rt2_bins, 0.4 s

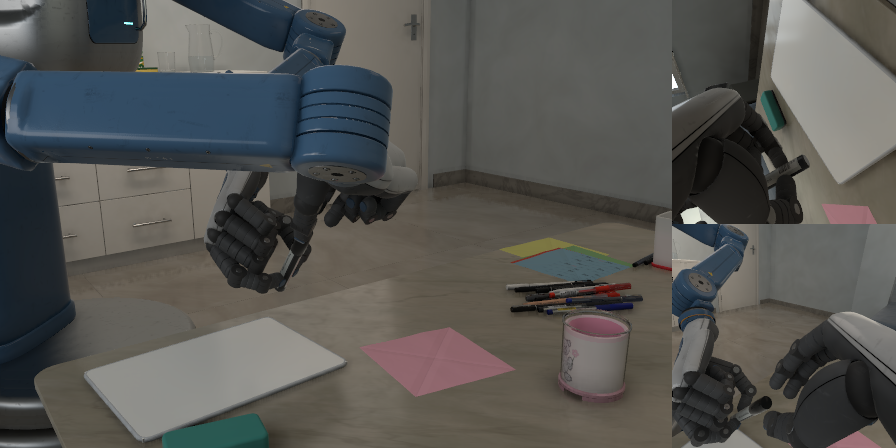R 644 -413 696, -44 46 -77, 37 87 31, 26, tips 21 43 177, 34 90 178, 9 90 178, -14 57 94, -30 55 85. L 591 -347 590, 76 -25 -60, 45 87 21, 1, tips 24 -50 154, 26 -81 156, 9 -64 89, -15 -60 80, -31 -59 73. Camera 825 -1174 898, -19 95 -26, 98 19 -2

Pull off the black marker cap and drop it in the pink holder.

0 120 137 117 131 130 128 205 128 128 128 128 128 128 128 128 128 128 128 128 128 128 128 128 128 128 128 128 128 255 128 128 128 128 128 128 128 128 128 128 128 128 128 128 128
